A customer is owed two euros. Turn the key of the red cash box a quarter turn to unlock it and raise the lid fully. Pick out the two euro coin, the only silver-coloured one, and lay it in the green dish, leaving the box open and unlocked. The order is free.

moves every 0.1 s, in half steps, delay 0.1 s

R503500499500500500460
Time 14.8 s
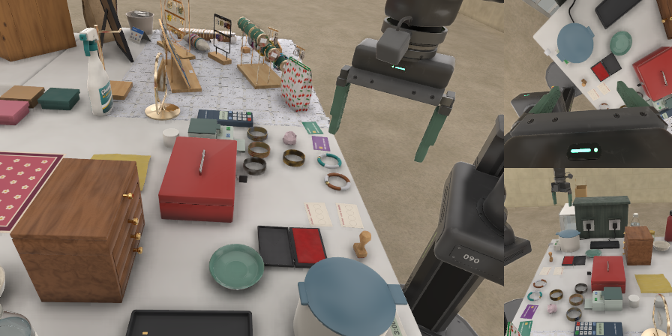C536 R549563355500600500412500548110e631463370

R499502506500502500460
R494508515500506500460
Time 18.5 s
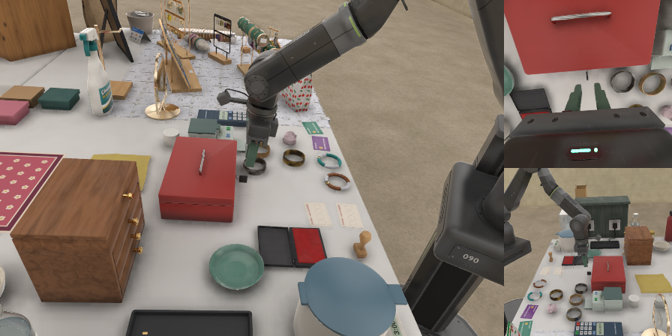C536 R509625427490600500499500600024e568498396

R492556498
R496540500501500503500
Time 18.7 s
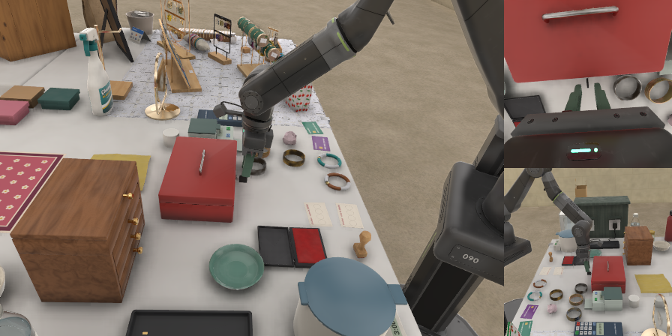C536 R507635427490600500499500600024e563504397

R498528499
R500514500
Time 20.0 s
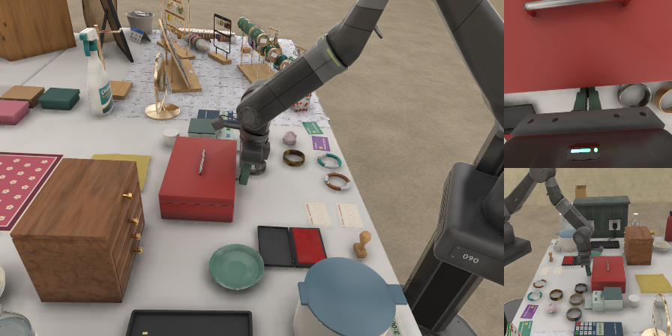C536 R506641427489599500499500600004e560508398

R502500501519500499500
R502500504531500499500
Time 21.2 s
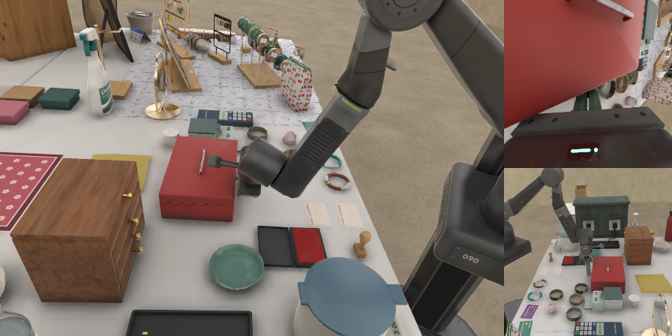C536 R506641429488571569500430572004e552517382

hold
hold
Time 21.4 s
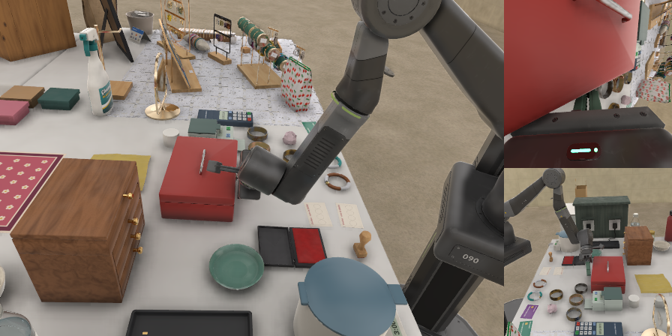C536 R506640429488568573500427568004e551519381

hold
hold
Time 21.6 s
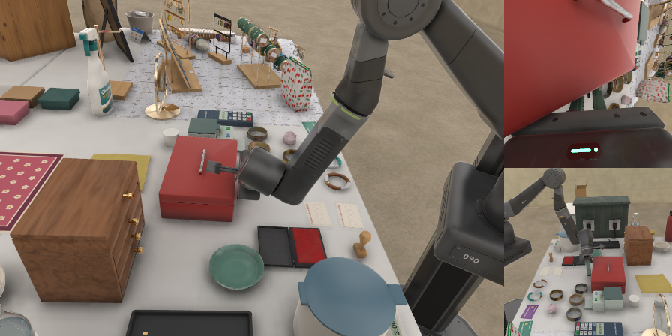C536 R506641429489568573500427568025e551519381

R503498499
R503498499493500500500
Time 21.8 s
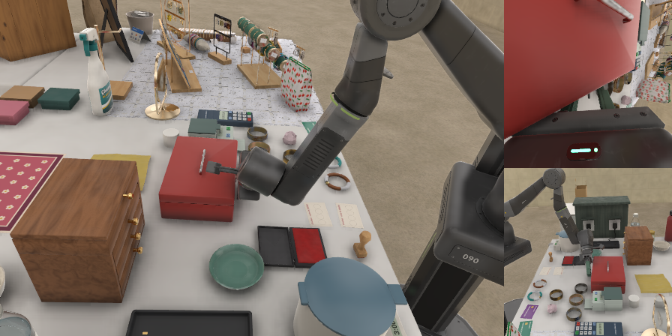C536 R506641429489568573499427568034e551519381

R503500499482500499500
R503500499466500499500
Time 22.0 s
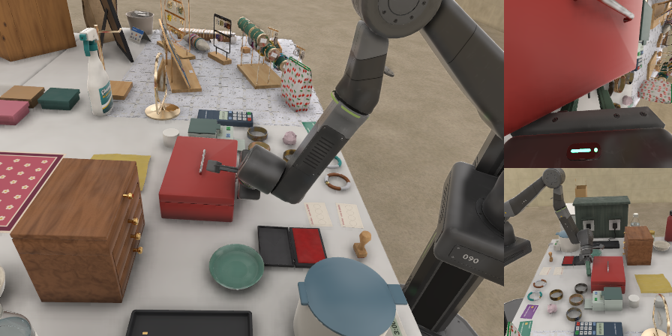C536 R506641429489571570499430571034e551518382

R502502497454500499500
R502500497453500501500
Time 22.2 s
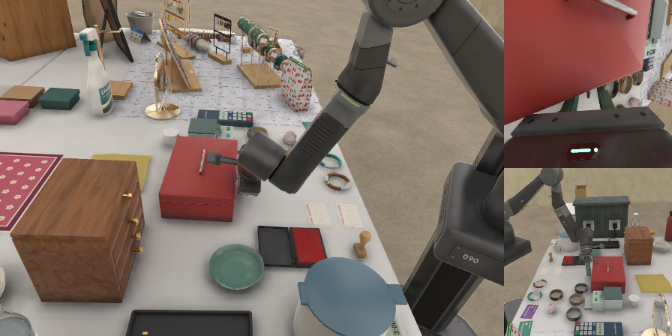C536 R506641428489580559499440580034e553515384

R503500495456500500500
R502500497459500499500
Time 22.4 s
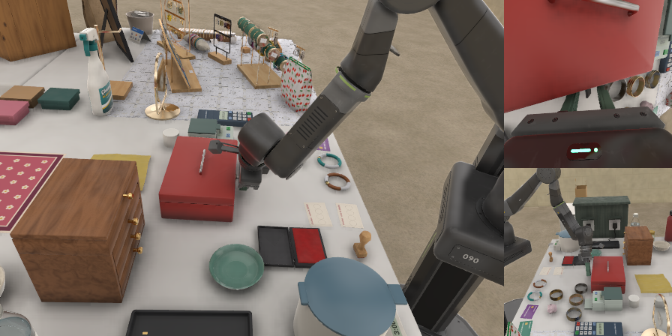C536 R506641428489587548499452588034e556511387

R500500496461500500500
R501500494461500500500
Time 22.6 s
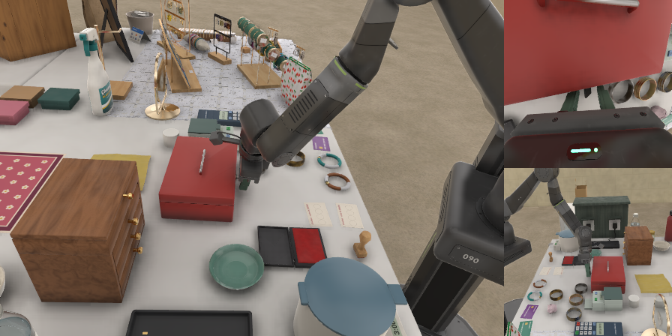C536 R506642428489595530499469595034e557509389

R504500493460500498500
R504500493454500496500
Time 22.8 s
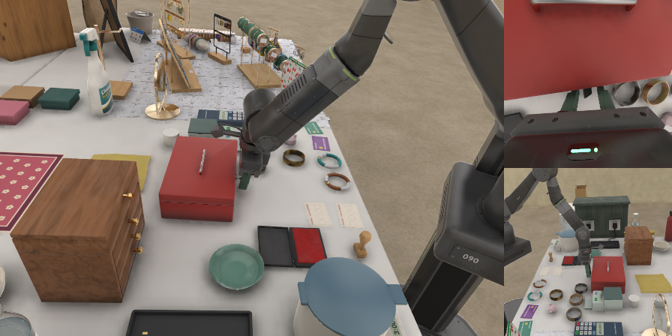C536 R506642428489597520499480598034e559508392

R502500492447500500500
R502500492438500499500
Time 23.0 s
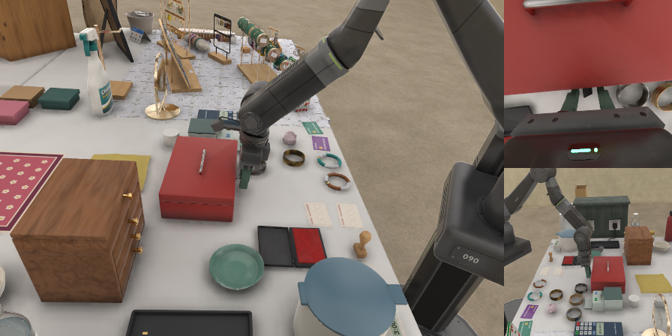C536 R506642427490599504499496600034e560508397

R502498492434498499500
R502496492436498500500
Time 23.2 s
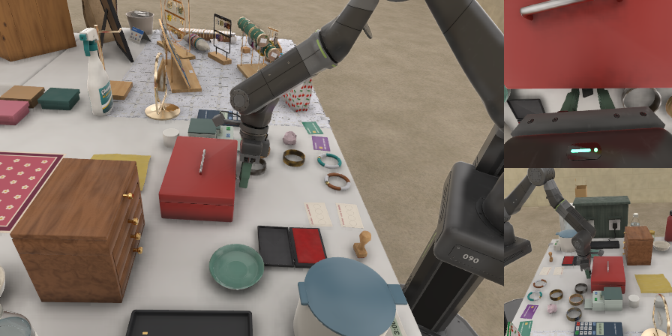C536 R506642426490597476499524597034e560511405

R502496492443500499500
R503496495459500499500
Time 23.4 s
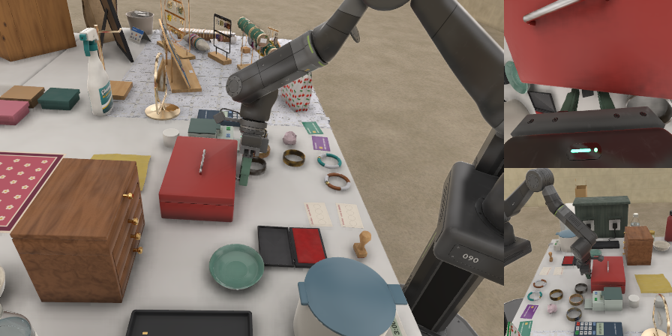C536 R506641426490589455499546589034e560516413

R505498496473500498466
R504498498487500499500
